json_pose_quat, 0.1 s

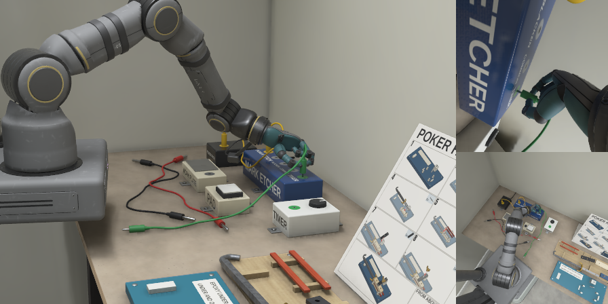R 596 144 87, 38 -81 -45, 91 42 2, 2, tips 14 28 90, 16 48 91, 5 38 52. Base. Camera 222 -1377 558, 13 95 -27, 99 -13 1
{"arm": {"position": [0.596, 0.144, 0.087], "rotation": [0.446, 0.463, 0.714, -0.278], "gripper": 0.002, "thumb": [0.014, 0.028, 0.090], "index": [0.016, 0.048, 0.091], "middle": [0.005, 0.038, 0.052]}, "base": [0.000, 0.000, 0.000]}

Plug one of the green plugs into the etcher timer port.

{"arm": {"position": [0.596, 0.144, 0.083], "rotation": [0.444, 0.463, 0.715, -0.279], "gripper": 0.000, "thumb": [0.017, 0.044, 0.081], "index": [0.019, 0.033, 0.082]}}
